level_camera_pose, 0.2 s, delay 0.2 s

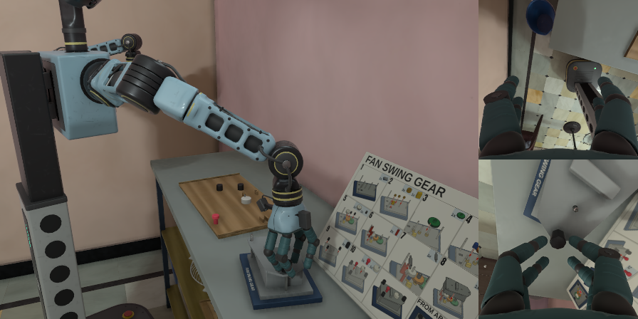R 103 456 697, 9 99 -10, 78 0 62, 30, tips 19 -23 131, 19 23 131, -19 23 131, -19 -23 131. L -429 258 1628, 0 100 0, 57 0 -82, 112, tips 19 66 131, 19 -66 131, -19 -66 131, -19 66 131. Base. Camera 555, 0 31 95, 100 1 0
R526614424509599490578500562030t500500500i500500500m500500500r500500500 L393564657500600500557500418112t500500500i500500500m500500500r500500500 B500500500

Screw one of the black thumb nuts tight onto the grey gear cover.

R527614428514599502489500599030t500500501i500499500
